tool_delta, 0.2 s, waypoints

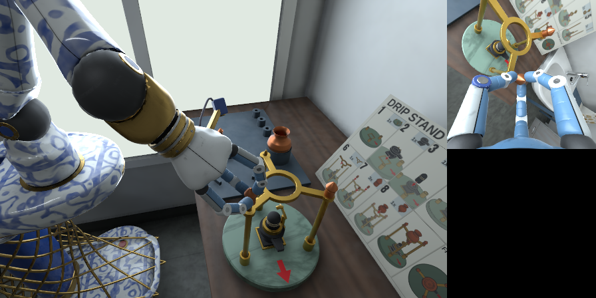R 38 313 263, 64 76 4, 44 -32 -84, 14, tips 0 -17 145, 13 7 144, -12 7 144. Base. Camera 574, -1 64 77, 100 1 0

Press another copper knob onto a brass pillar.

R500500501500500500486t500516492i479489486m519489487 B500500500
